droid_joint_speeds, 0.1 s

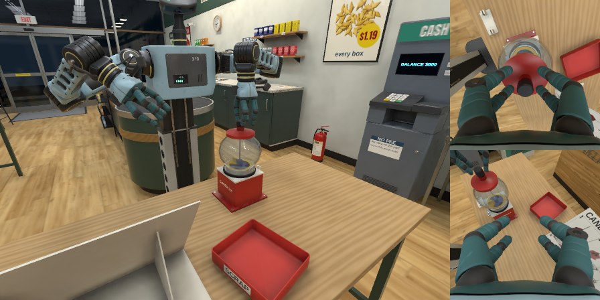R joints 32 63 -14 105 100 -77 54, 514 -261 385, 36 64 -68, 87 -49 0, 46, tips 19 -31 131, 19 31 131, -19 31 131, -19 -31 131. L joints 85 20 -78 86 -96 100 48, 495 46 320, 0 0 -100, 96 -29 0, 37, tips 19 27 131, 19 -27 131, -19 -27 131, -19 27 131. Torso joints 772. Base. Camera 1100 -418 519, -78 49 -38, 53 85 -1

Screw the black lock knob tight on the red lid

[0.00, 0.00, 0.00, 0.00, 0.00, 0.00, 0.00, 0.59, 0.000, 0.000, 0.000, 0.000, 0.000, 0.000, 0.000, 0.000, 0.000, 0.000, 0.000, 0.000, -0.08, 0.03, 0.09, 0.17, -0.06, 0.07, 2.12, 0.67, 0.000, 0.000, 0.000, 0.000, 0.000, 0.000, 0.000, 0.000, 0.000, 0.000, 0.000, 0.000, -0.001, 0.000, 0.000, 0.00]
